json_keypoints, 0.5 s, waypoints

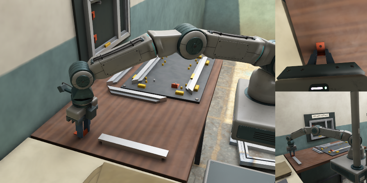R 656 420 15, 10 -1 -99, -11 -99 0, 27. Camera 221 1032 588, 31 -81 -50, -94 -35 -1
{"arm": {"points": [644.4, 421.3, 134.8, 659.0, 443.0, 15.3, 653.7, 396.1, 15.5]}}

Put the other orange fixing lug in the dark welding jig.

{"arm": {"points": [635.9, 391.2, 187.2, 652.1, 406.4, 67.8, 643.6, 369.9, 67.9]}}
